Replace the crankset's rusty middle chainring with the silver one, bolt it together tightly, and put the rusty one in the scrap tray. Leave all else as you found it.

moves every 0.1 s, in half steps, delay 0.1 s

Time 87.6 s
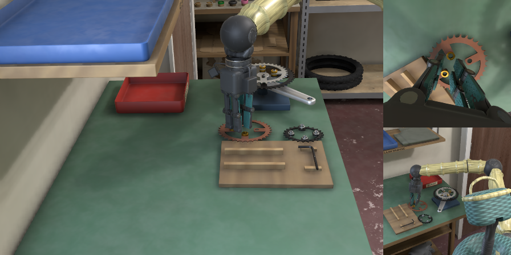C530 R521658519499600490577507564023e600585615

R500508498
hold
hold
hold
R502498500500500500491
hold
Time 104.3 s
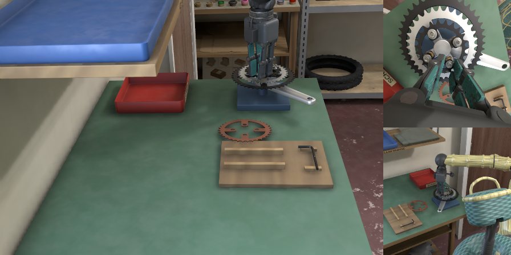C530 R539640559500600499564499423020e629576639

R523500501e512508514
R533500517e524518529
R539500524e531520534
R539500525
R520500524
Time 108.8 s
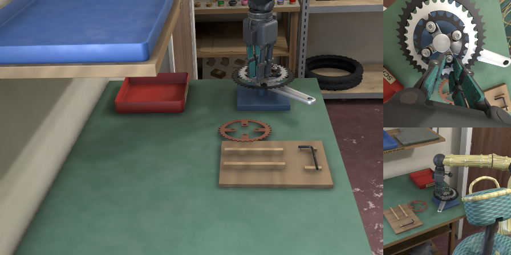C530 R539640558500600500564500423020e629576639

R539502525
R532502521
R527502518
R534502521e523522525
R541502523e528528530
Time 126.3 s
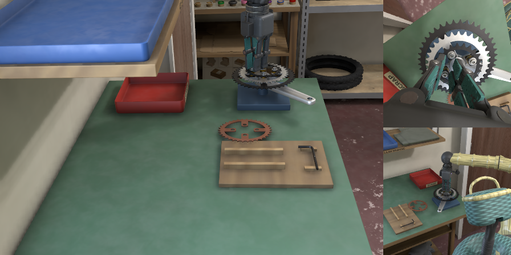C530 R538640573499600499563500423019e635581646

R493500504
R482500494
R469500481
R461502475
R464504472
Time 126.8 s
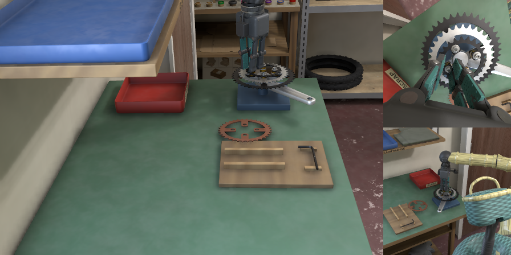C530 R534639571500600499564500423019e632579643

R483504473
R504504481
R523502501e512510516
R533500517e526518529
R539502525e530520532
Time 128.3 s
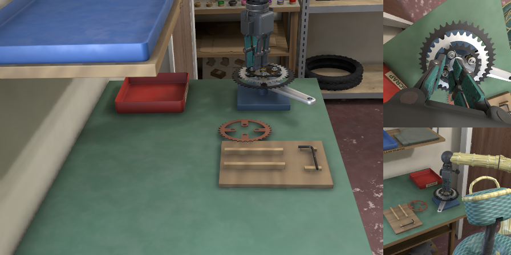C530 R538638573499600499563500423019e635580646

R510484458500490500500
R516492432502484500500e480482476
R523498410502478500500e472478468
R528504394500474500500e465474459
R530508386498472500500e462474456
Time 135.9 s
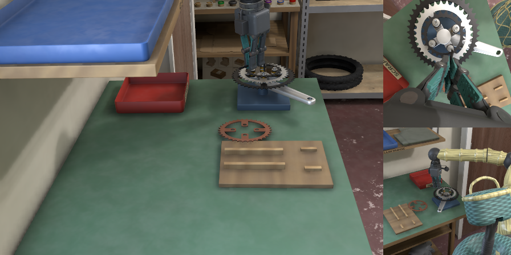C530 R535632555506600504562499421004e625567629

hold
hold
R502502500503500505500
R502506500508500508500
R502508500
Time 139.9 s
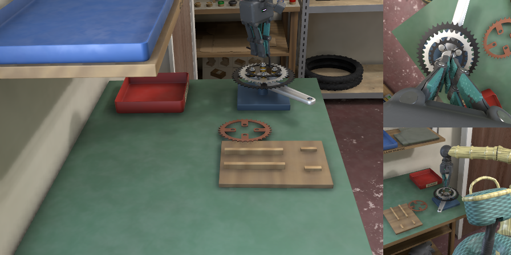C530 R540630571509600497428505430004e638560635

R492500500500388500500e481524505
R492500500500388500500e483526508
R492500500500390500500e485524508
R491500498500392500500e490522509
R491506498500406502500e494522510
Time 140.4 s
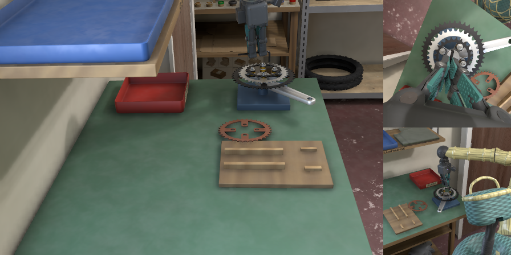C530 R538630571507600507524505403004e633566636

R494512499500424502500e497522511
R498510499500454500500
hold
R501498498500498500500
hold
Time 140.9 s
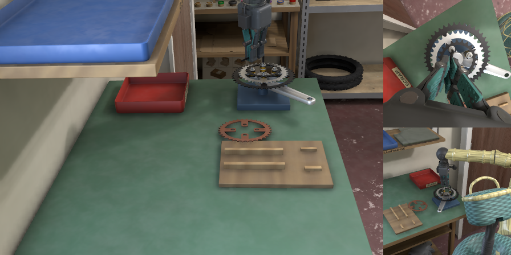C530 R537632571502600509565505425004e632570638

R500500500
R500504500
R500506500
R502506500
R500508500498504500500
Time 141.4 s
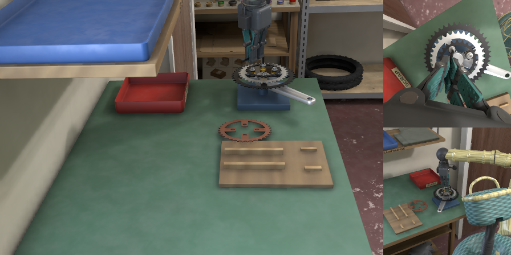C530 R537633571502600509565505424004e632571638

R494506510498536500500
R489504521500574500500e499492494
R490502527502594500500e501490494
R495502530502600500500e508488498
R501500531502602500500e515488503
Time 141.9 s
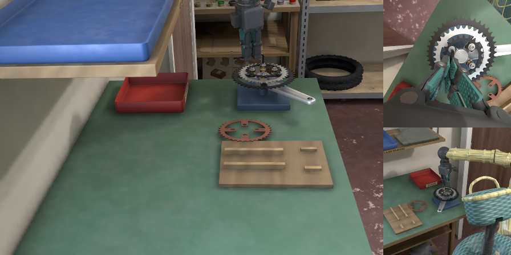C530 R535634575507600505517504402004e632570638

R506500532502602500500e520490507
R513500530502602500500e525490510
R519500528502602500500e530488513
R524500523501602498500e534488514
R525500519501598498500e534488512
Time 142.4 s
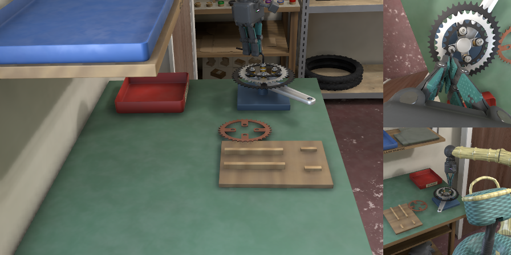C530 R537633583507600497432503426004e638567640

R519500512501568498500e522490507
R511500503
R506500501501512498500
R504500499
hold
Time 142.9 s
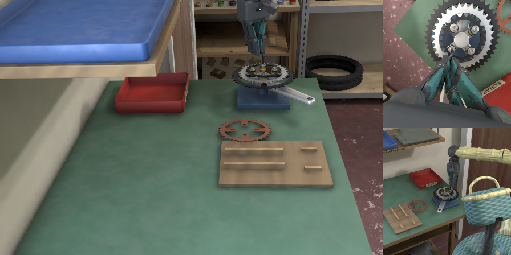C530 R539633586507600495411504455004e643566642

R504500499500510498500
R513500503500534498500
R522500505501562498500e527490508
R526500504501572498500e529490509
R523500503500568498500e528488506
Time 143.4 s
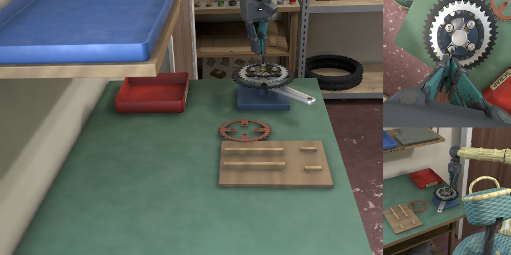C530 R542633586505600493402504481004e646565643

R520500499500556498500e523486503
R516500498501542498500e516488500
R506500499500512498500
R498498499500484498500
R493492498500476498500
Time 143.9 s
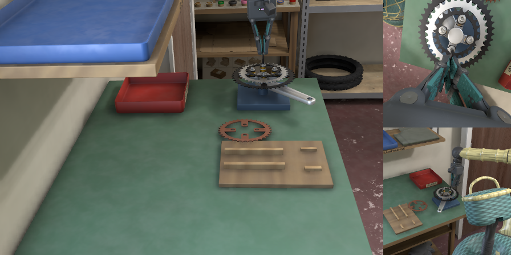C530 R544633587503600491400504506004e650563645

R495484497501476498500
R497480488502460500500e486502495
R500482475500440500500e483508496
R500490467500420500500e475508492
R501494461500402500500e470508489
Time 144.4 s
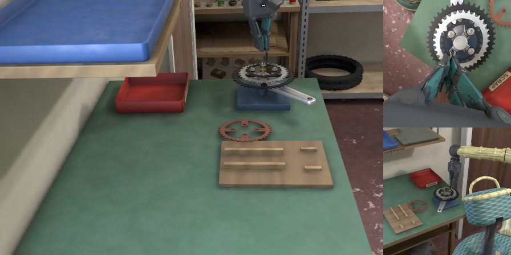C530 R543630584507600494406504466004e647564643

R502498456500394500500e468510487
R502500456500394500500e470510489
R500500459500394500500e472508488
R500498459498394500500e474506488
R500498457498394499500e475510490
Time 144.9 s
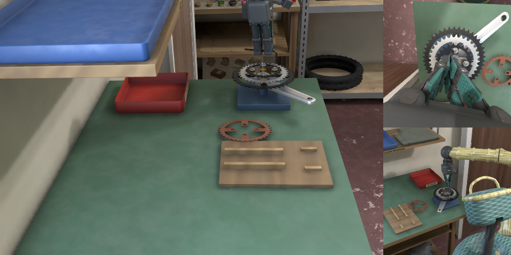C530 R543630572508600503477505403004e639566639

R500500459500398500500e477510491
R500508465500414500500e482510494
R502512473500436500500e487510497
R501510485500464500500
hold
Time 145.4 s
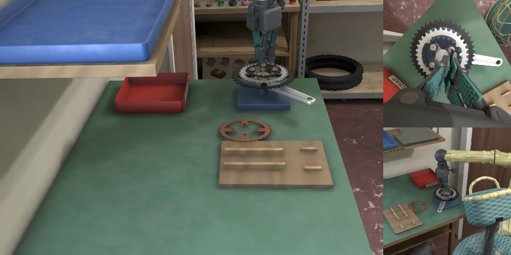C530 R543632563504600508552505415004e633568637

R500498500498498500500
hold
R502498500500500500500
R501500498
R501502498
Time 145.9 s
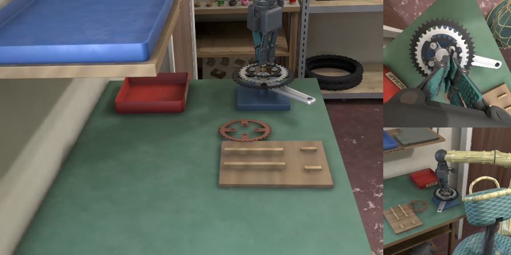C530 R543632563503600508554505416004e633569638

R500506500498500500500
R500508500
R500510502500504500500
R497506511500536500500
R493502522500576500500e506492501
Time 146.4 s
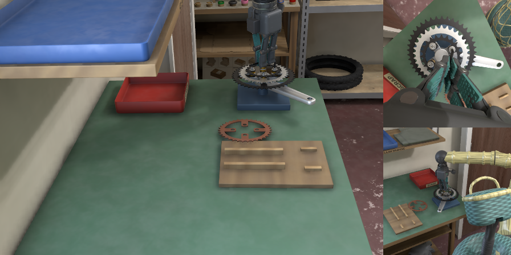C530 R543634564504600507551504414004e633569638

R495500530500596500500e511492502
R499500531502598500500e515490503
R505500530504598499500e520490507
R511500530504600499500e525488510
R517500529502602500500e530490513
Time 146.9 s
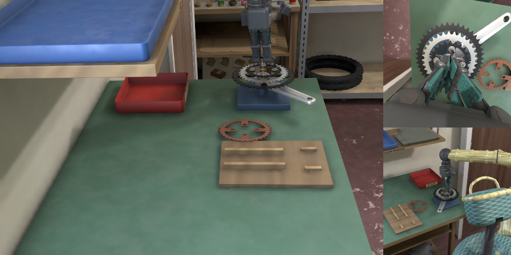C530 R542634571507600501467503406004e636568639

R523500525502602500500e536488514
R526500521501602498500e538486513
R529500516501598498500e538484511
R521500509501566498500e526488506
R511500503501530498500
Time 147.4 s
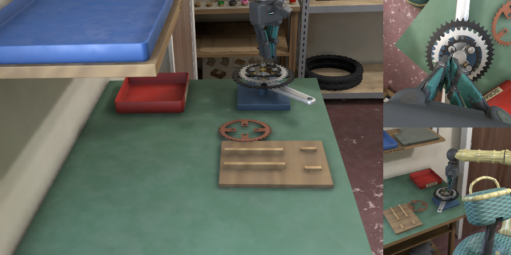C530 R547634577505600494407502464004e646565643

hold
hold
R513500501500536498500
R521500501500562498500e526486504
R523498501502562500500e526488504
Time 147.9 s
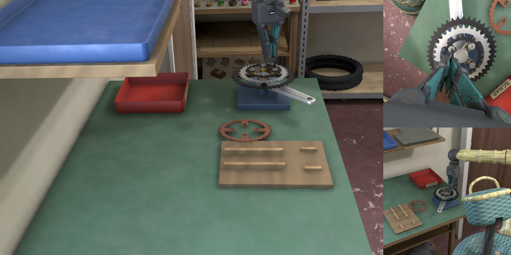C530 R549634578505600493402503482004e648564644

R518498500500546498500e519490502
R506498499499510496500e502496500
R498496499501480498500
R493490498500474500500
R493482496500474500500
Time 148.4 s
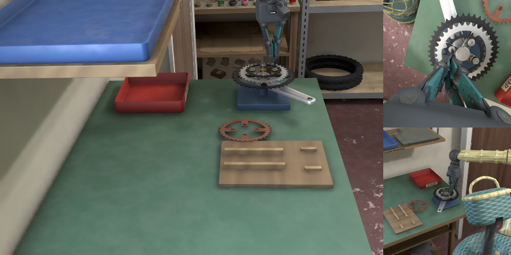C530 R550633578504600493400504493004e651562644

R487480491500458500500e479504491
R480482484500434500500e468508487
R471490480500414500500e456508482
R468496477500400500500e449508477
R465500476500396500500e451512477
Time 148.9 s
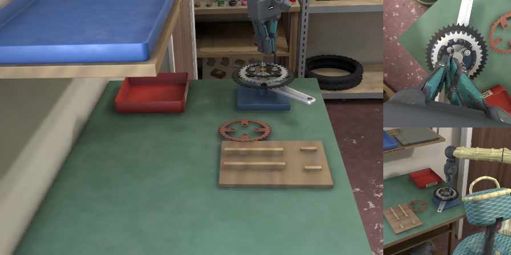C530 R545629575508600496420504440004e644563641

R465500476500394500500e454512478
R465498476500394502500e457510477
R465498474500394502500e462510478
R465500476500394500500e462514480
R465500476500392500500e465514482
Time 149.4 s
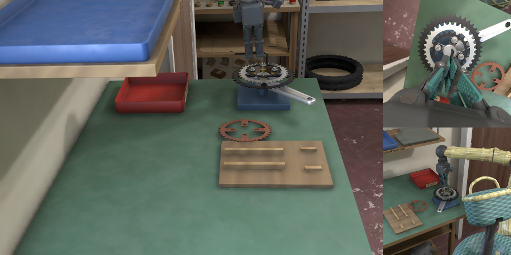C530 R535629568506600505507504400004e632566635

R468504477498404500500e472514486
R477512481500426500500e480514493
R485512489500454502500
R493506496500480502500
hold
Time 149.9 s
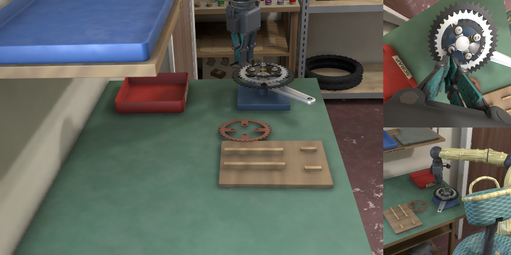C530 R528632564502600508568505427004e624570631

hold
R502500500500500500500
R502502500
R502506500498500500500
R501508498
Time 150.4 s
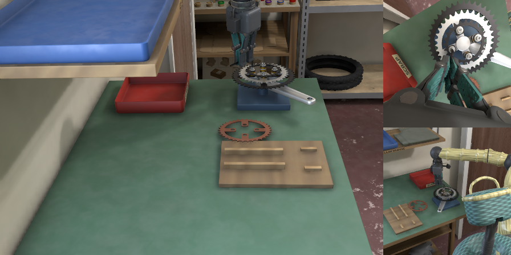C530 R529632564501600508569505427004e624570631

R500510500500508500500
R493506512500548500500
R486504526500592500500e501490494
R488500536500614500500e505488495
R496500536502616500500e512484499
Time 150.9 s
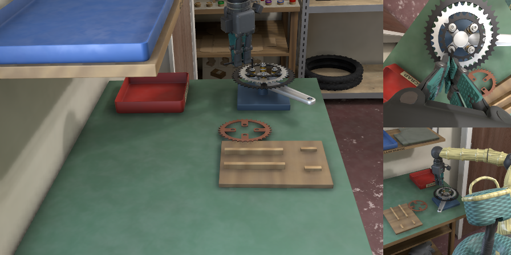C530 R526633567505600505529503404004e624569631

R505500536502614500500e520484505
R512500534502614500500e525484508
R520500532504614499500e530484511
R525500527501610498500e534482514
R518500516501576498500e523486509
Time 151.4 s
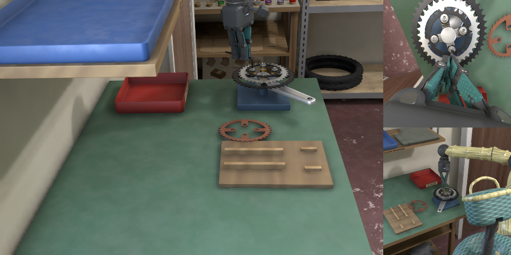C530 R528633576506600498431503427004e630565633

R510500506501532498500
hold
R504500499502506500500
hold
hold
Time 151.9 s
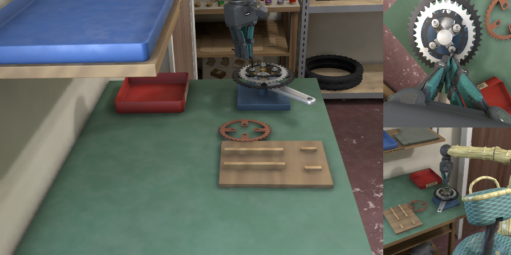C530 R530633578506600496417503444004e633564634

R515500504501548498500
R529500509502592500500e535480510
R536500506500610500500e544476512
R537500501500610498500e544468504
R530498497501584496500e533472498
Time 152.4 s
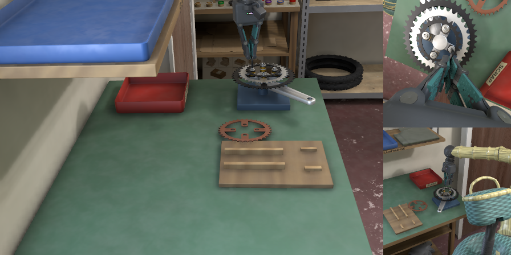C530 R535634579503600493400503502004e639561636

R517498496501542496500e514486497
Re503494497
R505500497500510498500
hold
hold
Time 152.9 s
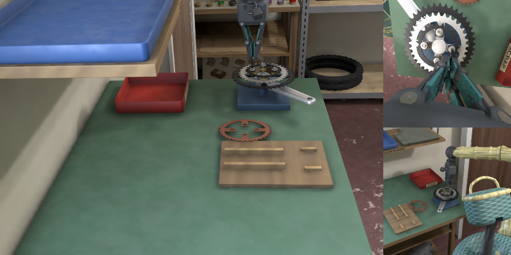C530 R537633579502600492403504526004e643557636

R509500496500524498500
R517500492500548498500
R515498492
R503496497500500498500e498504500
R496492501500478498500e491514506
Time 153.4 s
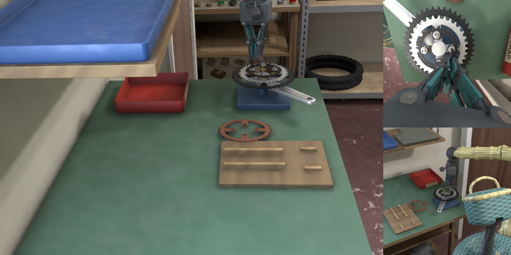C530 R539633579501600492409504541004e645554635

R496486501500478500500
R500480490500474500500
R504480472500466500500
R508488447502448501500e481500488
R512496421502424501500e469504483
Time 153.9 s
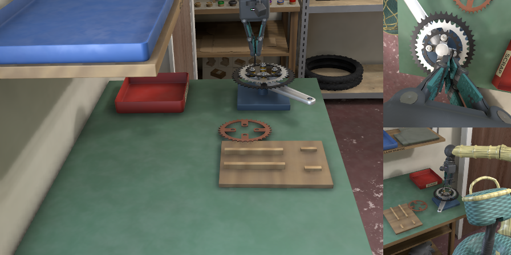C530 R538630575503600493401504514004e643556635

R516506406502406501500e459506477
R518516397500396502500e455508474
R518520397500394502500e452510471
R518522397499394502500e451510467
R520524394498394500500e450510465
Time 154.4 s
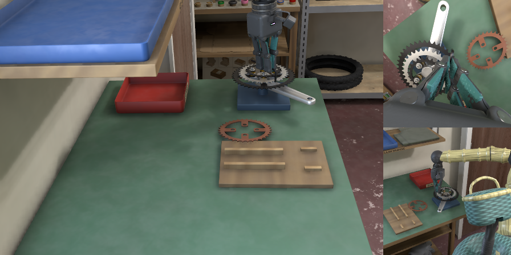C530 R543633549505600500429503430004e632557628

R518522395498394500500e448512463
R518522395499394502500e447514461
R518522395497392503500e449514459
R518522397496394501500e448516457
R518522395496394501500e447518451
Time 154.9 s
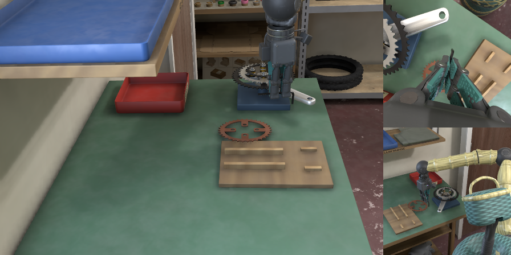C530 R548640520502600502521502402004e618560617

R516524395496394501500e447522449
R516522397496394501500e446524447
R517522401496400499500e448526447
R517524407496408499500e452526448
R510526432498430500500e461524460
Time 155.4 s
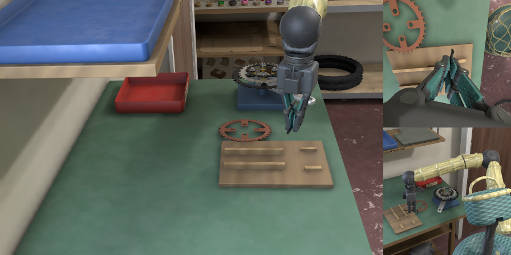C530 R553646493500600501593500463004e603565602

R506526457498456500500
R504520481498480499500
hold
hold
R500498500500500502500
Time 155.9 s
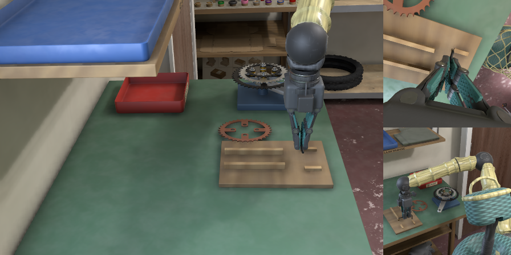C530 R554651485501600499600499491004e597570595

hold
R500500500500500500508
hold
hold
R500506498
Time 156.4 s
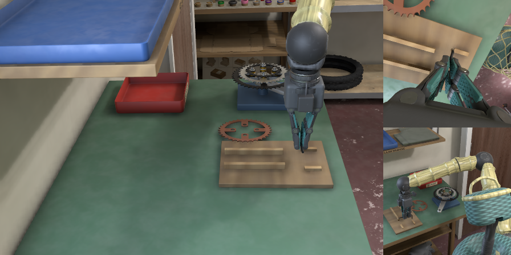C530 R554651485500600499600500491004e597569596

R500518498
R510520498
R522510497
R528504497
R528508495
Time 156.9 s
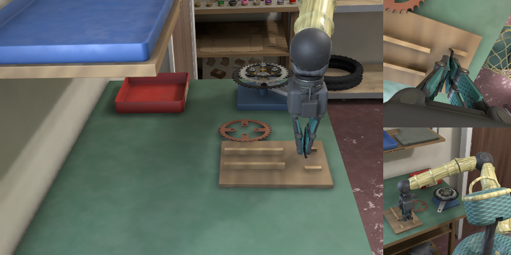C530 R557654484500600500600500491005e597570595

R522514497e499508502
R516518496
R512518497
R509516496
R507514496
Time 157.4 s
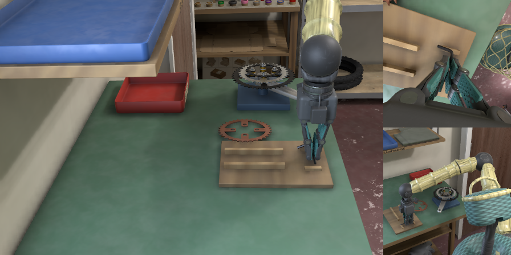C530 R562658484500600500600500491005e597570596

R504512499
R502508500
hold
hold
R502500500500500500540
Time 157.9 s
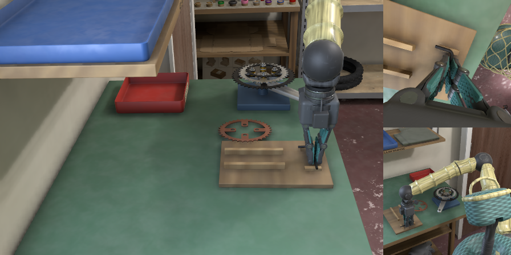C530 R562660483500600500600500491006e596571595

R500500500500500500540
R500500500500500500540
R500500500500500500533
hold
hold
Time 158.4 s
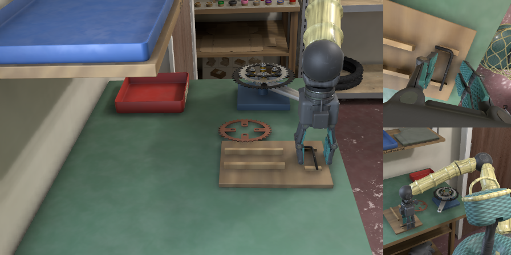C530 R562661483500600500600500491051e596571595

hold
R502488500
R500474500
R497468505e507496511
R491472514498500500500
R477482532
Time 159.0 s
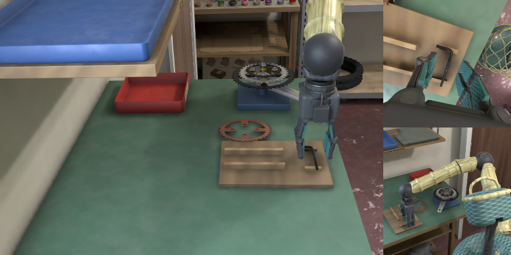C530 R562656484500600500600500491051e597570596

R464490554496500501500
R453496571494500501500e521526563
R445500586494500499500e523536570
R442502590494500499500e525536568
R441504588494500501500e526534564
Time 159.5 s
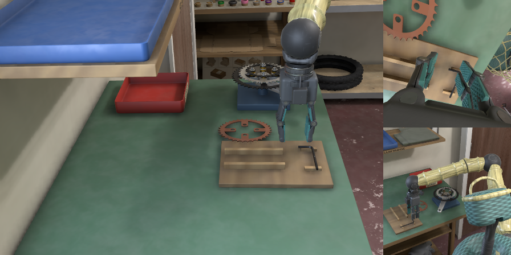C530 R552653499500600495600500491051e602575610

R446504581495500503500e523532554
R453506569e519528543
R467512549498500500500
R484520527
R494518510
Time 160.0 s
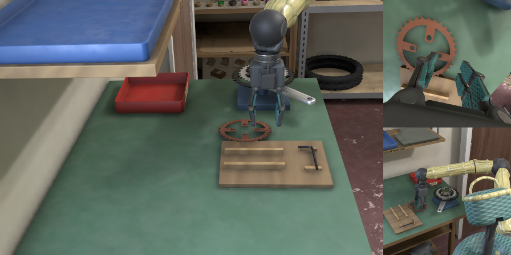C530 R538655520499599490600500491051e608583623

hold
R500500498
R500498500
hold
hold
